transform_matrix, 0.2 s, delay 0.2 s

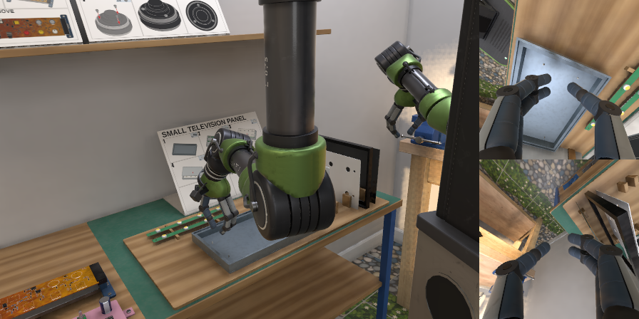R 575 -310 253, 24 -4 -97, 17 99 0, 27, tips 0 -23 146, 12 22 147, -12 22 147. L 467 287 89, -4 -3 -100, 76 65 -4, 25, tips 0 21 146, 12 -20 146, -12 -20 146. Base. Camera -362 369 556, 93 -17 -33, -20 -98 -6
right matrix: -0.957 0.165 0.238 0.575 0.160 0.986 -0.041 -0.310 -0.242 -0.001 -0.970 0.253; gripper: 0.027; thumb: 0.000 -0.023 0.146; index: 0.012 0.022 0.147; middle: -0.012 0.022 0.147
left matrix: -0.647 0.762 -0.036 0.467 0.763 0.646 -0.027 0.287 0.003 -0.045 -0.999 0.089; gripper: 0.025; thumb: 0.000 0.021 0.146; index: 0.012 -0.020 0.146; middle: -0.012 -0.020 0.146
base: 0.000 0.000 0.000

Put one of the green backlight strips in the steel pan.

right matrix: -0.957 0.165 0.239 0.575 0.160 0.986 -0.041 -0.310 -0.243 -0.001 -0.970 0.253; gripper: 0.028
left matrix: -0.633 0.773 -0.037 0.465 0.774 0.633 -0.026 0.289 0.003 -0.045 -0.999 0.047; thumb: 0.000 0.022 0.145; index: 0.012 -0.021 0.146; middle: -0.012 -0.021 0.146
